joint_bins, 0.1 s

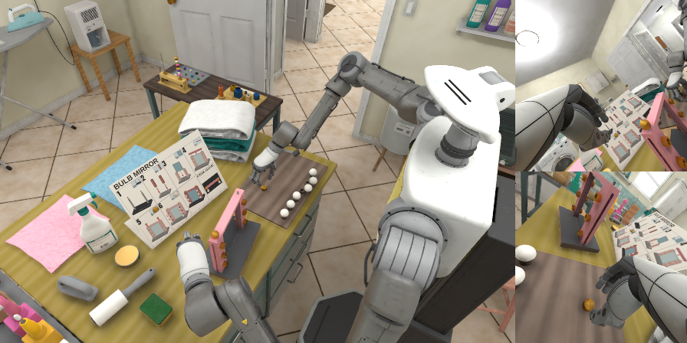R joints 73 54 -116 99 40 -7 41, 614 -170 67, 0 0 -100, 50 87 0, 40, tips 14 22 134, 25 79 136, 6 79 136, -11 43 71. L joints -3 42 16 130 79 -53 -20, 549 342 314, 50 -40 -77, -60 48 -64, 14, tips 16 -35 134, 25 -66 136, 7 -66 135, -11 -44 72. Torso joints 893. Base. Camera 157 669 1120, 35 -60 -72, -87 -50 -1

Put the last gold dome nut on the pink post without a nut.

124 126 130 124 127 129 127 77 128 129 128 128 127 128 128 127 128 128 128 128 128 128 128 128 128 128 128 36 128 128 128 128 128 128 128 128 128 128 128 128 128 128 128 128
